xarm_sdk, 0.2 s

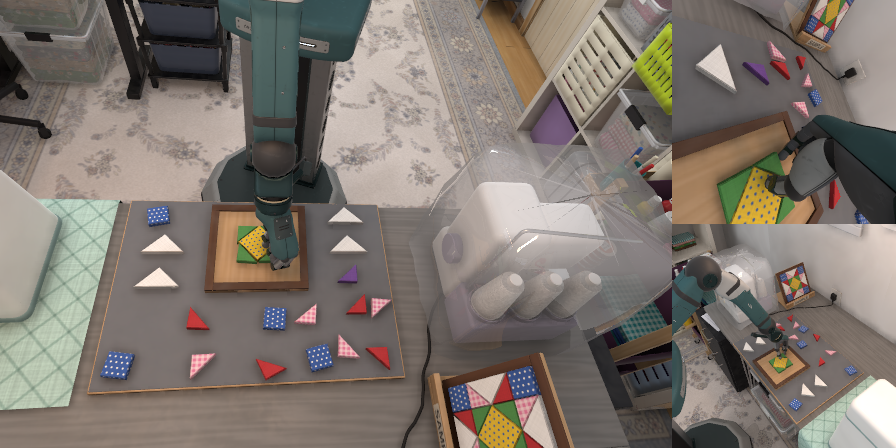R 555 160 44, -7 -32 -95, 73 63 -26, 16, tips 15 25 124, 16 68 126, 6 44 74. Base. Camera 937 280 782, -56 -1 -83, -23 96 14
arm.set_servo_cartesian([555.1, 159.8, 44.5, -164.4, 11.0, 134.1])
arm.set_gripper_position(138)
arm.move_thumb(15.0, 25.3, 124.3)
arm.move_index(15.6, 68.2, 125.7)
arm.move_middle(6.1, 43.6, 73.7)
base.move(0.0, 0.0, 0.0)

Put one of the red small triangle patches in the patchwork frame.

arm.set_servo_cartesian([554.7, 159.6, 44.5, -164.4, 10.9, 134.2])
arm.move_thumb(15.2, 24.5, 124.3)
arm.move_index(15.5, 67.8, 125.7)
arm.move_middle(6.5, 43.8, 73.3)
base.move(0.2, 0.0, 0.0)
